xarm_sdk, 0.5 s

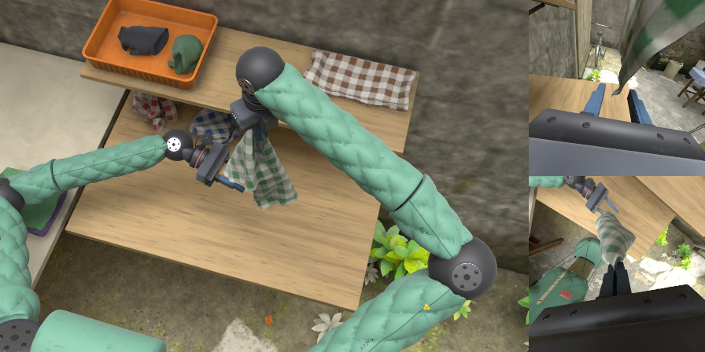R 622 -128 623, 0 0 -100, 71 -70 0, 3. L 690 -63 241, -17 -97 -17, -98 17 0, 40. Base. Camera -19 -317 1705, 45 12 -89, 28 -96 1
right.set_servo_cartesian([621.6, -128.1, 623.1, 179.8, -0.2, 45.3])
right.set_gripper_position(22)
left.set_servo_cartesian([690.1, -63.2, 240.9, 179.7, -80.3, -99.7])
left.set_gripper_position(310)
base.move(0.0, 0.0, 0.0)

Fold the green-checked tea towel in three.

right.set_servo_cartesian([622.0, -128.1, 623.0, 179.8, -0.1, 45.2])
right.set_gripper_position(0)
left.set_servo_cartesian([688.0, -72.6, 238.5, 179.5, -80.2, -99.5])
